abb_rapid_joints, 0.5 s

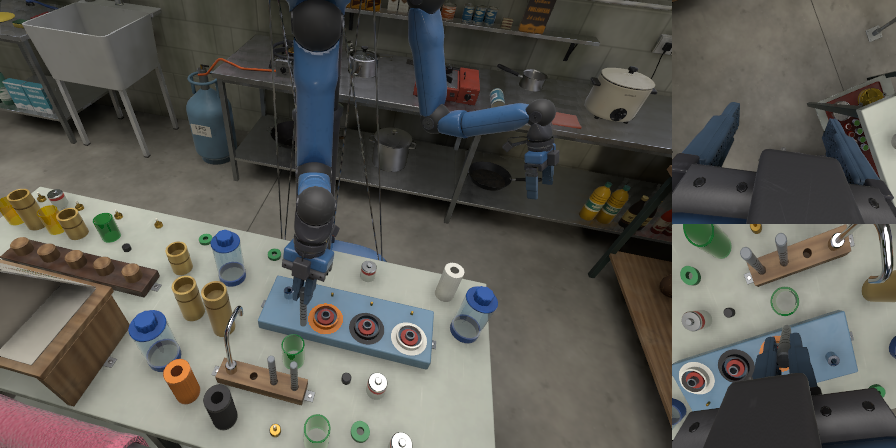R joints 44 7 117 -7 -110 21, 362 -524 220, 10 -25 -96, -93 -37 0, 15. L joints 3 14 108 2 -97 -5, 584 235 234, 42 -2 -91, -4 -100 0, 94. Torso joints 782. Base. Camera 716 -855 925, -46 54 -70, 73 68 6
T_ROB_R: MoveAbsJ [44.3,6.6,117.3,-6.7,-109.7,20.7], vmax, fine, tool0;
T_ROB_R: g_MoveTo 14.7;
T_ROB_L: MoveAbsJ [3.3,13.7,107.9,2.4,-97.1,-4.9], vmax, fine, tool0;
T_ROB_L: g_MoveTo 94.0;
Set_torso [781.6];
Set_base [0.0,0.0,0.0];

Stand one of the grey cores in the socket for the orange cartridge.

T_ROB_R: MoveAbsJ [38.0,-1.8,124.4,-2.2,-107.8,6.6], vmax, fine, tool0;
T_ROB_R: g_MoveTo 0.1;
Set_base [0.1,0.0,0.0];
